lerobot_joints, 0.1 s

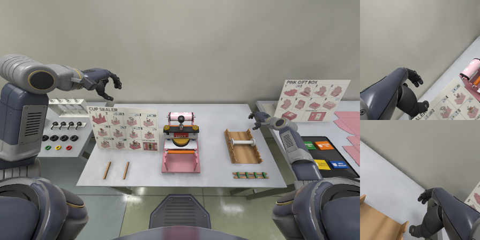R joints 68 49 -69 54 69 -35 -31, 594 -494 853, 20 0 -98, 98 -1 20, 66, tips 15 6 124, 24 87 126, 6 87 125, -10 40 66, -22 39 59. L joints 64 67 -48 112 64 -85 13, 508 265 1190, 24 -6 -97, -93 26 -25, 44, tips 15 -17 124, 24 -76 125, 6 -76 125, -10 -40 66, -21 -40 59. Torso joints 655. Base. Head 0 52. Camera 118 -7 1508, 61 0 -79, 0 -100 0
{"right_j1.pos": 68.2, "right_j2.pos": 49.3, "right_j3.pos": -69.0, "right_j4.pos": 54.2, "right_j5.pos": 68.7, "right_j6.pos": -35.3, "right_j7.pos": -30.9, "right_grip.pos": 68, "right_thumb_x.pos": 15.2, "right_thumb_y.pos": 6.5, "right_thumb_z.pos": 124.4, "right_index_x.pos": 23.8, "right_index_y.pos": 87.0, "right_index_z.pos": 125.6, "right_middle_x.pos": 6.5, "right_middle_y.pos": 87.0, "right_middle_z.pos": 125.0, "right_ring_x.pos": -9.6, "right_ring_y.pos": 40.3, "right_ring_z.pos": 66.0, "right_little_x.pos": -21.6, "right_little_y.pos": 39.3, "right_little_z.pos": 59.2, "left_j1.pos": 64.3, "left_j2.pos": 67.4, "left_j3.pos": -48.5, "left_j4.pos": 111.8, "left_j5.pos": 64.4, "left_j6.pos": -85.2, "left_j7.pos": 13.3, "left_grip.pos": 46, "left_thumb_x.pos": 15.2, "left_thumb_y.pos": -17.1, "left_thumb_z.pos": 124.0, "left_index_x.pos": 23.5, "left_index_y.pos": -75.7, "left_index_z.pos": 124.7, "left_middle_x.pos": 5.8, "left_middle_y.pos": -76.3, "left_middle_z.pos": 124.8, "left_ring_x.pos": -10.1, "left_ring_y.pos": -40.2, "left_ring_z.pos": 66.2, "left_little_x.pos": -21.2, "left_little_y.pos": -39.5, "left_little_z.pos": 59.5, "t1.pos": 654.8, "forward.pos": 0.0, "left.pos": 0.0, "turn_left.pos": 0.0, "pan.pos": 0.0, "tilt.pos": 52.0}

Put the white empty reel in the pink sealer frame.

{"right_j1.pos": 69.1, "right_j2.pos": 48.9, "right_j3.pos": -69.4, "right_j4.pos": 55.8, "right_j5.pos": 67.7, "right_j6.pos": -35.4, "right_j7.pos": -29.9, "right_grip.pos": 68, "right_thumb_x.pos": 15.3, "right_thumb_y.pos": 6.6, "right_thumb_z.pos": 124.4, "right_index_x.pos": 23.8, "right_index_y.pos": 87.2, "right_index_z.pos": 125.5, "right_middle_x.pos": 6.4, "right_middle_y.pos": 87.1, "right_middle_z.pos": 125.0, "right_ring_x.pos": -9.6, "right_ring_y.pos": 40.4, "right_ring_z.pos": 65.5, "right_little_x.pos": -21.4, "right_little_y.pos": 39.0, "right_little_z.pos": 58.5, "left_j1.pos": 65.1, "left_j2.pos": 67.1, "left_j3.pos": -48.0, "left_j4.pos": 112.4, "left_j5.pos": 65.0, "left_j6.pos": -85.3, "left_j7.pos": 12.9, "left_grip.pos": 46, "left_thumb_x.pos": 15.1, "left_thumb_y.pos": -17.2, "left_thumb_z.pos": 124.0, "left_index_x.pos": 23.5, "left_index_y.pos": -75.8, "left_index_z.pos": 124.8, "left_middle_x.pos": 5.8, "left_middle_y.pos": -76.4, "left_middle_z.pos": 124.8, "left_ring_x.pos": -10.2, "left_ring_y.pos": -40.2, "left_ring_z.pos": 65.9, "left_little_x.pos": -20.9, "left_little_y.pos": -39.6, "left_little_z.pos": 59.5, "t1.pos": 654.8, "forward.pos": -34.0, "left.pos": 24.4, "turn_left.pos": 0.0, "pan.pos": -0.2, "tilt.pos": 51.9}
